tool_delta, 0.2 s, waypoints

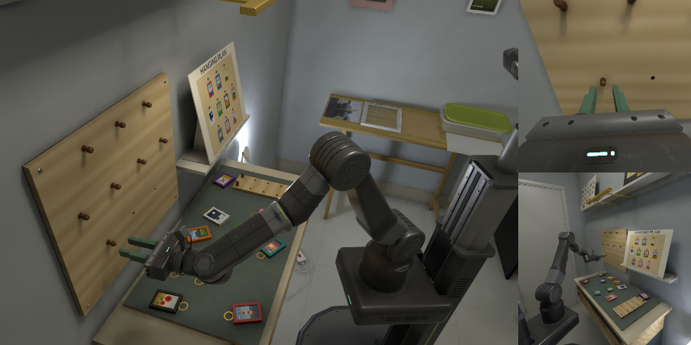R -278 704 630, -97 2 26, 26 -2 97, 29. Base. Camera 953, 3 59 81, 100 -6 0

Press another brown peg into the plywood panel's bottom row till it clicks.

R493528462509491495500 B500500500
